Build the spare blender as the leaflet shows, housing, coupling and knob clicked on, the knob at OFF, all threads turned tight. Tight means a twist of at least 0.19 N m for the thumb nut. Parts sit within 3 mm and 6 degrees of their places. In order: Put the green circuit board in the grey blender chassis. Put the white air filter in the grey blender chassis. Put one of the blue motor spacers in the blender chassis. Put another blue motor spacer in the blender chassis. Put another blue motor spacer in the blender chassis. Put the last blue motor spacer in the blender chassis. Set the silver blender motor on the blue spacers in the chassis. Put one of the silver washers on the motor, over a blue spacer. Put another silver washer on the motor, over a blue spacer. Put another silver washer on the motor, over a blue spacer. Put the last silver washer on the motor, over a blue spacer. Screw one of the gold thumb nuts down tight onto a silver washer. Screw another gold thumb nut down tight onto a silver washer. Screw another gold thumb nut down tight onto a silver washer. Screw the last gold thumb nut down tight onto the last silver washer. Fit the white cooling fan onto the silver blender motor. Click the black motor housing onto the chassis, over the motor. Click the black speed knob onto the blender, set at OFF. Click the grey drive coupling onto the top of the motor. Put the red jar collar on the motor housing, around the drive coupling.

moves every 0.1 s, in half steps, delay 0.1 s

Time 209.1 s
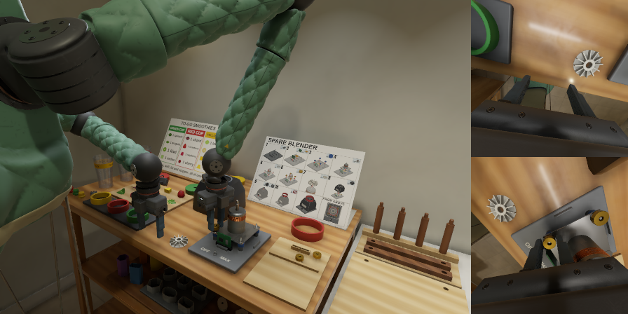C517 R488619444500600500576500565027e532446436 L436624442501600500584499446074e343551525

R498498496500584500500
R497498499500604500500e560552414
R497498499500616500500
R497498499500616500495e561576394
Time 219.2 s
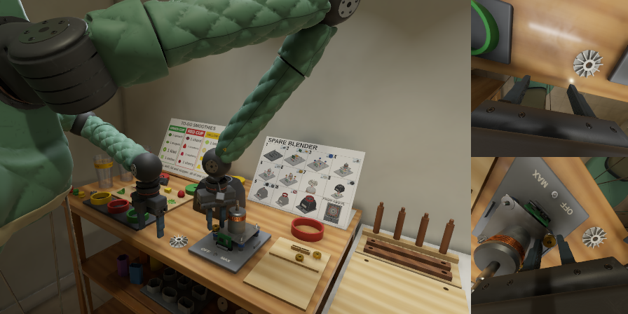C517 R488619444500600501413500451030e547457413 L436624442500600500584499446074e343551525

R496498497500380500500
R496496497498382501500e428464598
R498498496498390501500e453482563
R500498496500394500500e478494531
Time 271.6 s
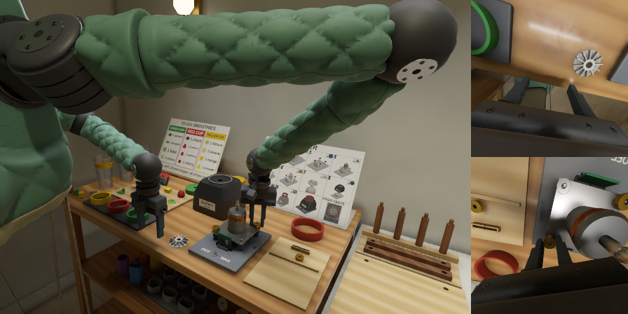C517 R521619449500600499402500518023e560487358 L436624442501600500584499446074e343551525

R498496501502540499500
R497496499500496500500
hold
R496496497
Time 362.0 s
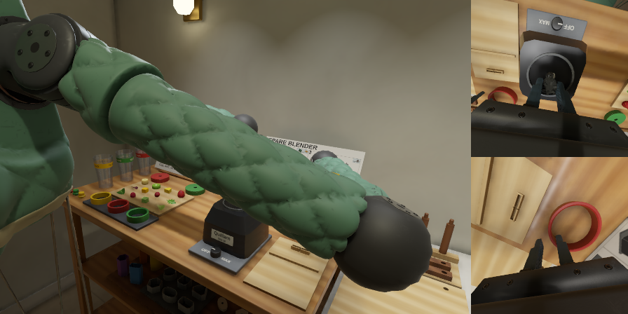C517 R570620449500600500484500599026e544550326 L506594447500600500420500560027e394523507

L491500491
L492500493
L495502494
L496504496
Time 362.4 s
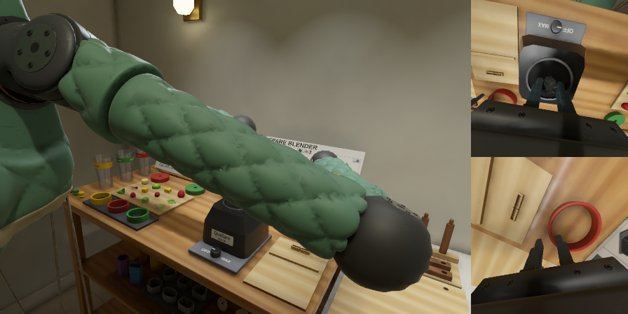C517 R570620449500600500484500599026e544550326 L504595446500600500420500560027e394524507

L496506497
L497508499
L497510499
L497514499
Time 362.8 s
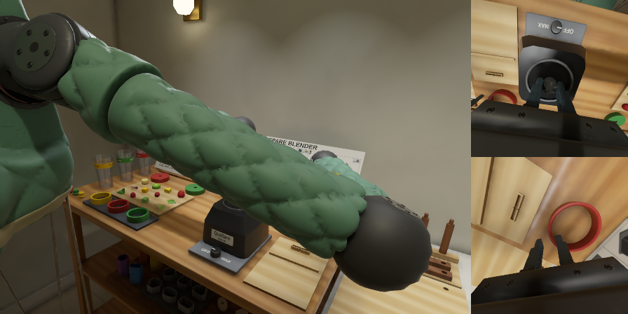C517 R570619449500600500484500599026e544550326 L504595446500600500420500560027e394524507

L497516499
hold
L497498499
hold
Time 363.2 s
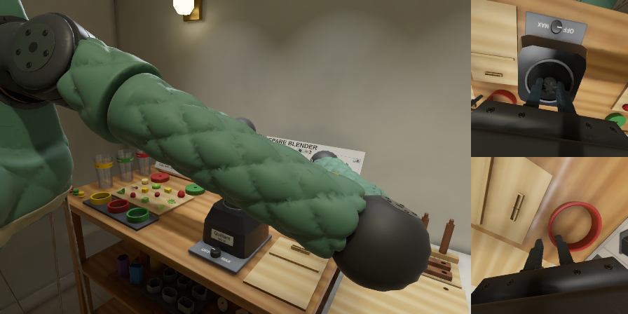C517 R570620449500600500484500599026e544550326 L504596446500600500420500560027e394525506

hold
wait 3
L496502497
L496508497
L496516497
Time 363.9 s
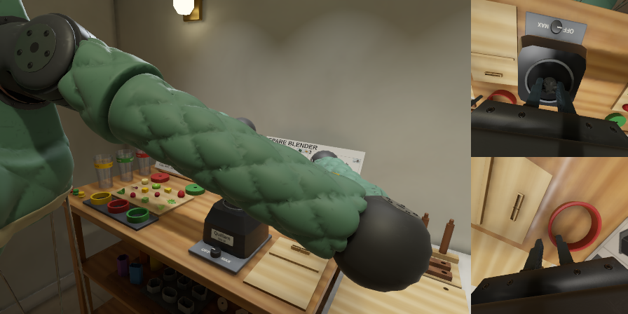C517 R570619449500600500484500599026e544550326 L504596446500600500420500560027e394524507

L496524497
L496528497
R499498498 L496532497
hold
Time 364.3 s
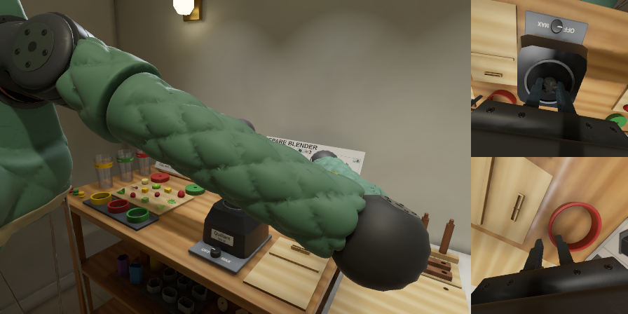C517 R570619449500600500484500599026e544550326 L504598446500600500420500560027e394525506

L496524497
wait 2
L496518497
L496510497
L496502497
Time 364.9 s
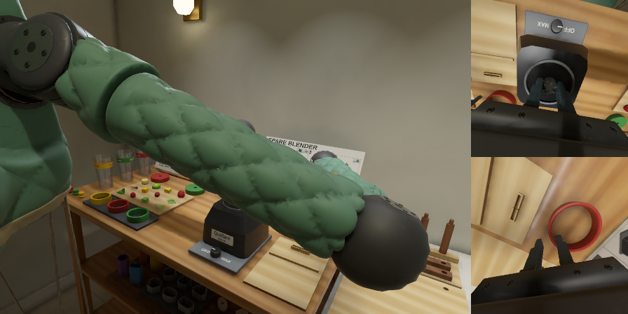C517 R570620449500600500484500599026e544550326 L504598446500600500420500560027e395525506

L496494497
L496492497
hold
hold
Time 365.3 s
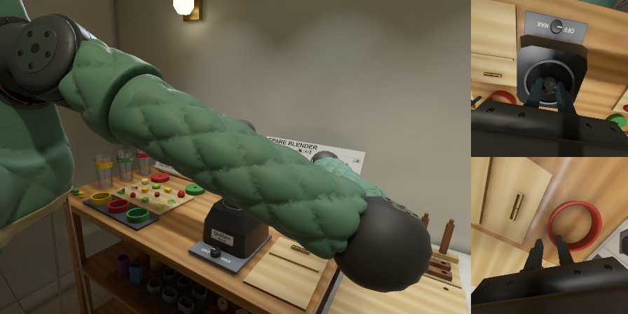C517 R570620449500600500484500599026e544550326 L504598446499600500420499560027e394525506

hold
hold
L496496497
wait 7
L497496499500500500510
L497496499500500500509
hold
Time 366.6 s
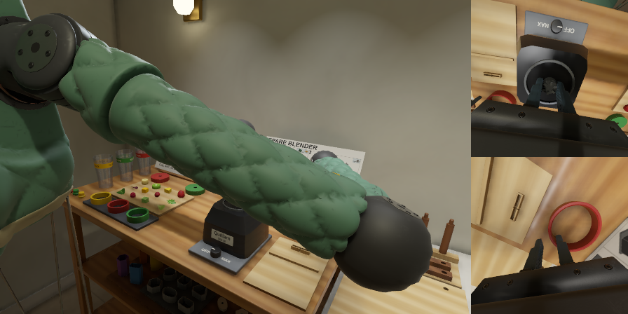C517 R570620449500600500484500599026e544550326 L504598446500600500420500560027e394525507

hold
hold
R496506500 L496488497
R494518501 L496474497
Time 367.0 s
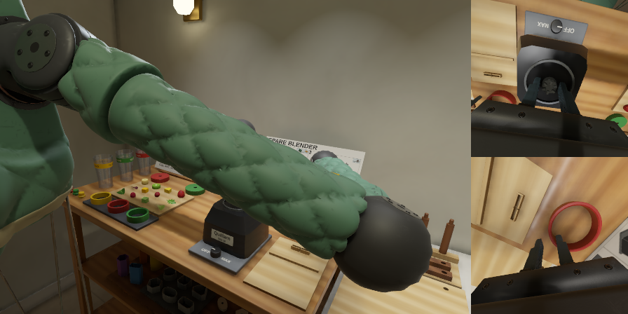C517 R570620449500600500484500599026e544550326 L504598446500600500420500560036e394525507

R494530501 L492450502
R494538501 L482430509
R495536498 L455434527
R496526497500500500474 L425462546500500500540
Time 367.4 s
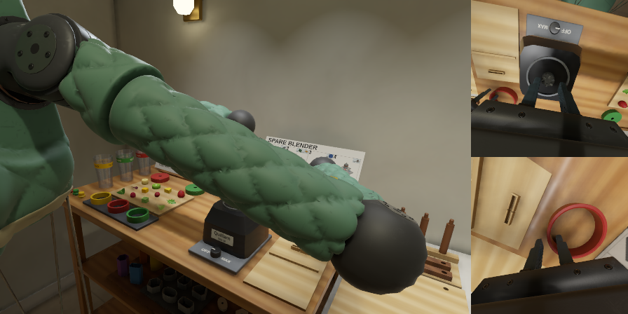C517 R569626450500600500484500599026e543552327 L503589446500600500420500560036e393520509

R497510499 L405488560499500498540
L401494565499500498540
L401496565500500500523e412508548
R498498496 L407498560
